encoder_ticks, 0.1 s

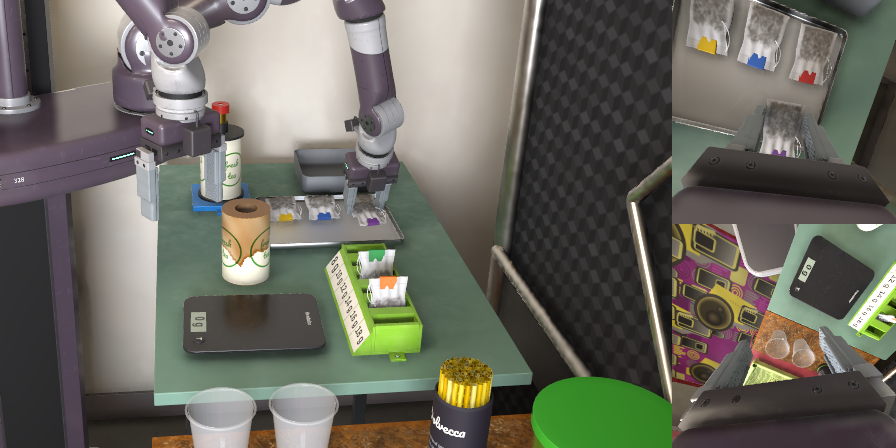R joints -37 17 18 104 1 42 37, 344 48 281, 0 0 -100, 0 100 0, 94. L joints 61 60 5 101 -64 25 -27, 172 590 67, -31 20 -93, 46 89 4, 53. Torso joints 754. Base. Camera 1303 -617 793, -64 64 -42, 69 72 5
1624,2239,2249,3230,2059,2523,2464,94,2744,2732,2101,3203,1325,2334,1735,53,754,0,0,2048

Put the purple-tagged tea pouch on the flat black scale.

1624,2239,2249,3229,2059,2523,2464,94,2713,2680,2095,3278,1550,2307,1745,53,753,0,0,2048
